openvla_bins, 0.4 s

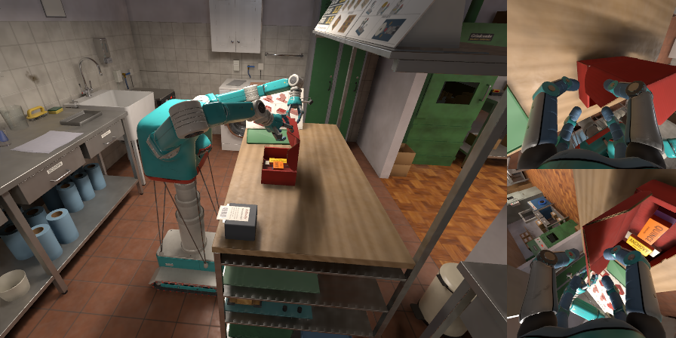R 140 -168 1068, 64 23 73, -73 -11 68, 50, tips 0 -32 123, 32 0 123, 0 32 123, -32 0 123. L 224 -270 1355, -6 100 -1, 67 4 -74, 50, tips 0 32 123, 32 0 123, 0 -32 123, -32 0 123. Base. Camera 688, 3 -85 -52

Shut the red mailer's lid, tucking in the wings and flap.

122 152 100 128 98 159 101 128 128 128 128 128 128 128 128 128 128 128 128 142 147 120 127 162 150 104 128 128 128 128 128 128 128 128 128 128 128 128 128 128 128
